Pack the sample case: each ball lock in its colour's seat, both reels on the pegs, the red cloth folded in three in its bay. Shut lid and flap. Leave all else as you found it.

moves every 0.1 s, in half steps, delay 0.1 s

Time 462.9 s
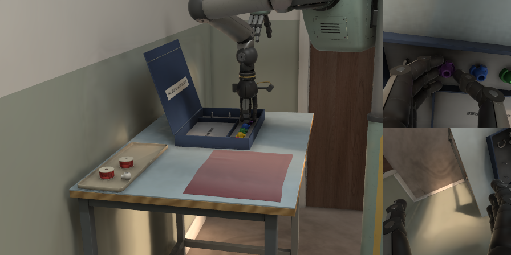C516 R569555782500600500442500419126t500425645i523574647m500574647r477574647e641467778 L546622710500600500478500402021t500518645i523485646m500480647r477486645e510517656

Lt500502500i500497501m500502499r500497501
L500498497
Lt500503500i500497500m500499499r500497500
hold
L500484497r500498500
L499458496
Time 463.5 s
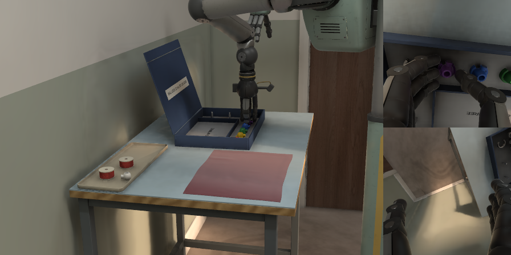C516 R569555782500600500442500419126t500425645i523574647m500574647r477574647e641467778 L546622710500600500478500402023t500521645i523481646m500480646r477481646e510517656

L487438479500510500500t500504500i500496500m500496500r500496500e479456478
L466432450499528498500t500506500i500494500m500494500r500494500e464442454
L442444424498546497500e450444425
L427468404496556495500e449454406
L424484397496560495500
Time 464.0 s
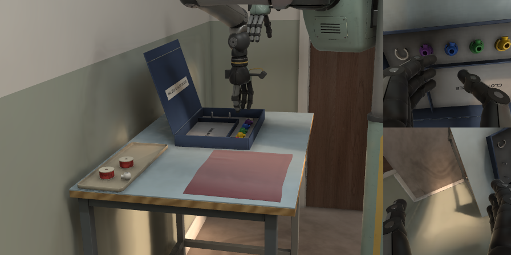C516 R570556782500600499442500419126t500425645i523574647m500574647r477574647e641467778 L537607698501600499454500411034t500527645i523475646m500475646r477475646e502505646

L422488396498562497500
L422494394496564495500
L423496395498564494500
L422500396498564494500e489478397
L420504395498564494500e496480399
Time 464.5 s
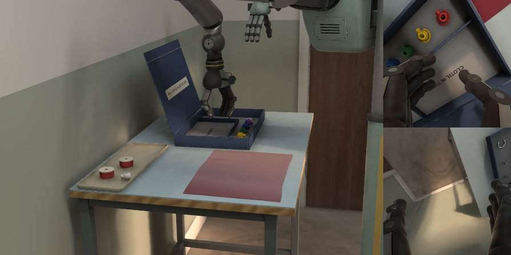C516 R569555782500600499442500419126t500425645i523574647m500574647r477574647e641467778 L516605670504600496412502452036t500528645i523474646m500474646r477474646e493498615

L422504396500564493500e502488402
L423504398500564493500e507506401
L422504396500564493500e511512407
L423504395500564493500
L423504398501564494500e518510430
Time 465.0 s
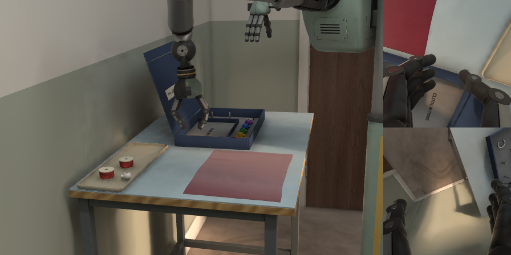C516 R569555782500600500442500419126t500425645i523574647m500574647r477574647e641467778 L494607641508599492401509510036t500528645i523474646m500474646r477474646e494497587

L423504398499564496500e518514437
L423504398498564494500
L421508399500564493500
L421512399501564492500e512516472
L423516398501564492500e509518479
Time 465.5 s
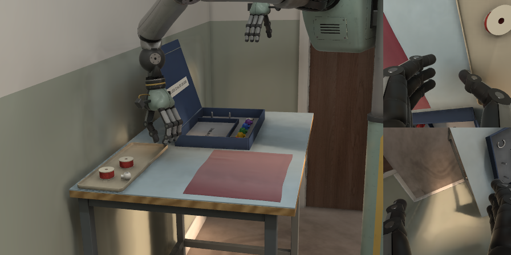C516 R569555782500600500442500419126t500425645i523574647m500574647r477574647e641467778 L472609613509599488425514564036t500528645i523474646m500474646r477474646e499499570

L427518400501562492500e503518490
L427516404500560490500e495520504
L440514418500552493500e495522511
L455512439501540494500e493520510
L474504465500524497500
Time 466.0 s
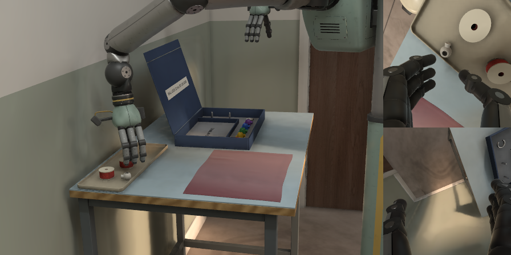C516 R569555782500600500442500419126t500425645i523574647m500574647r477574647e641467779 L453614587510598485469518593036t500528645i523474646m500474646r477474646e500504566

L491500487500510500500
hold
hold
hold
hold
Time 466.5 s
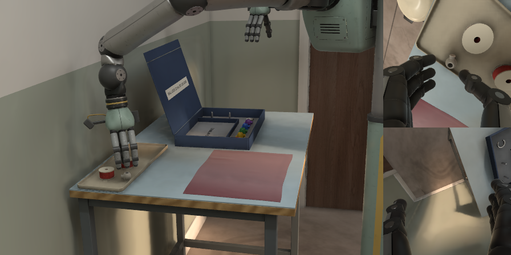C516 R569555782500600500442500419126t500425645i523574647m500574647r477574647e641467778 L450614584510598484476518595036t500528645i523474646m500474646r477474646e500505567

hold
L505498504
hold
hold
hold
L503516500500508497500t500497500i500503500m500503500r500502500
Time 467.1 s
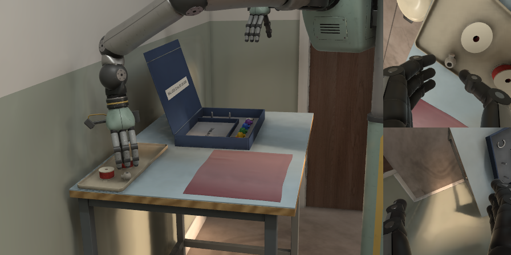C516 R569555782500600500442500419126t500425645i523574647m500574647r477574647e641467778 L451614584510598484476518595036t500528645i523474646m500474646r477474646e500505567

L506534501500516497500t500499500i500501500m500500501r500500501
L506538501t500495499i500502500m500502500r500502500
L504530499500504500500t500498500i500502500r500502500e497526510
L504516499t500495500i500505500m500505500r500505500
L503504498t500493500i500508500m500508500r500508500
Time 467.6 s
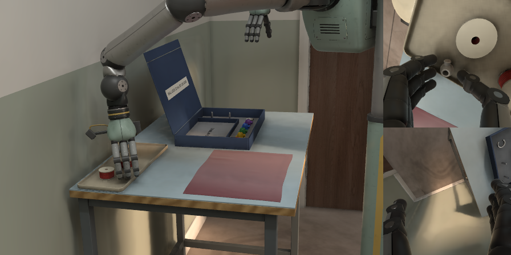C516 R569555782500600500442500419126t500425645i523574647m500574647r477574647e641467778 L451623584510598483483518597031t500525644i523477646m500476646r477476646e499510570

Lt500490500i500511500m500511500r500510500
Lt500498500i500501500m500501500r500501500
Lt500494498i500503499m500503499r500503499
Lt500492497i500504498m500504498r500504498
L503492500t500493498i500504499r500504499
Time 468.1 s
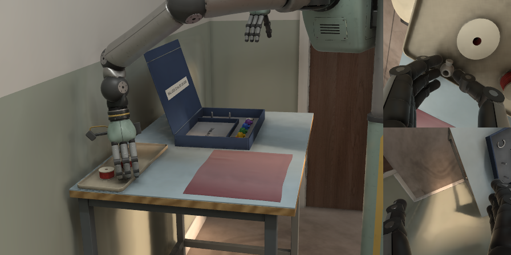C516 R569555782500600500442500419126t500425645i523574647m500574647r477574647e641467778 L451623584510598483483518597017t500517644i523484646m500482646r477483646e499510570

L502468506t500497500i500502500m500503500r500502500
L502444516501496502500m500504499
L521436546502480503500m500505499
L548444576501460504500t500497499i500501500r500501500
L569464598502446506500t500496499m500506499r500502500
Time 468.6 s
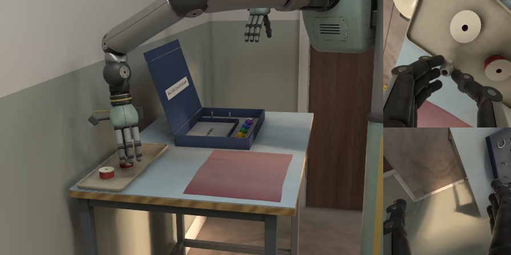C516 R569555782500600500442500419126t500425645i523574647m500574647r477574647e641467778 L454612592510598486473517595015t500515644i523487646m500483647r477486646e500506567

L580486605502438506500t500494498i500502499m500506498
L584498607502436506500r500502500e492502516
L585498609504436505500t500493497i500502499m500507497r500502499
L585496609505436506500m500508497r500502499
L585498606503436508500t500493497i500503500m500509497r500502499
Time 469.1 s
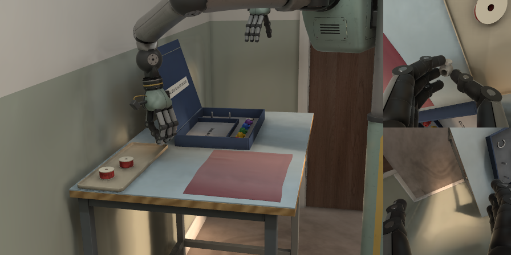C516 R569555782500600500442500419126t500425645i523574647m500574647r477574647e641467778 L475609621510599493424512564013t500514644i523489645m500483647r477489645e500506567

L585498606502436506500
L584498607504434505500e478510561
L584498607505436506500e477508574
L582496606504436505500m500510497e479512583
L582496606506436501500t500493498e483518589
